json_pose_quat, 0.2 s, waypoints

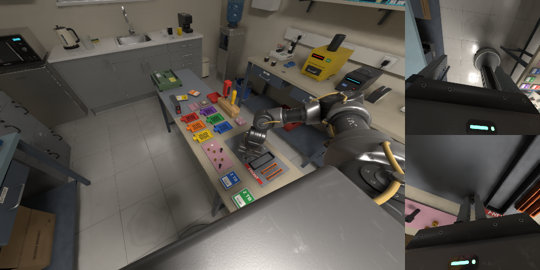R 389 -409 22, 0 0 -100, -71 -70 0, 11. L 477 416 438, 0 0 -100, 0 -100 0, 110. Base. Camera 121 -30 702, 59 -25 -77, -39 -92 0
{"right": {"position": [0.389, -0.409, 0.022], "rotation": [0.000, -0.923, 0.384, 0.000], "gripper": 0.011}, "left": {"position": [0.477, 0.416, 0.438], "rotation": [0.000, 1.000, 0.000, 0.000], "gripper": 0.110}, "base": [0.000, 0.000, 0.000]}

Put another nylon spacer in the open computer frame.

{"right": {"position": [0.390, -0.409, 0.022], "gripper": 0.026}}
